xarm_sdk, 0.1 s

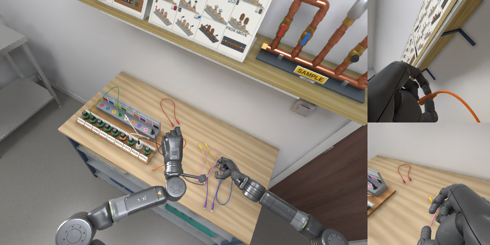R 578 41 1082, 6 68 -73, 100 -9 0, 13, tips 18 27 106, 18 67 108, 6 43 75, -10 40 66, -22 39 60. L 588 261 1309, 80 25 -54, -54 -8 -84, 0, tips 18 -36 105, 20 -56 108, 6 -45 63, -10 -42 56, -22 -42 51. Base. Camera 159 230 2035, 56 0 -83, 16 -98 10
right.set_servo_cartesian([578.0, 40.6, 1082.3, -179.9, -43.0, 84.7])
right.set_gripper_position(112)
right.move_thumb(17.5, 27.2, 106.3)
right.move_index(17.7, 66.6, 107.9)
right.move_middle(6.4, 43.1, 74.5)
right.move_ring(-9.6, 40.1, 66.2)
right.move_little(-21.5, 38.7, 59.8)
left.set_servo_cartesian([588.4, 260.7, 1308.9, -123.0, 4.4, -75.4])
left.set_gripper_position(0)
left.move_thumb(17.6, -35.6, 105.3)
left.move_index(20.1, -56.2, 107.9)
left.move_middle(6.3, -44.6, 62.9)
left.move_ring(-10.1, -42.3, 56.1)
left.move_little(-21.9, -41.7, 50.5)
base.move(0.0, 0.0, 0.0)

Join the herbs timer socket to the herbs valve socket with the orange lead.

right.set_servo_cartesian([578.1, 40.9, 1082.1, -179.9, -43.1, 84.7])
right.set_gripper_position(110)
right.move_thumb(17.4, 27.0, 106.3)
right.move_middle(6.4, 43.6, 74.3)
right.move_ring(-9.7, 40.2, 66.6)
right.move_little(-20.9, 38.9, 59.7)
left.set_servo_cartesian([596.4, 260.8, 1339.8, -117.4, 3.3, -82.5])
left.set_gripper_position(2)
left.move_thumb(19.9, -46.3, 100.3)
left.move_index(21.0, -45.2, 100.8)
left.move_middle(6.3, -44.7, 62.8)
left.move_ring(-10.2, -42.5, 56.0)
left.move_little(-21.6, -41.7, 50.4)
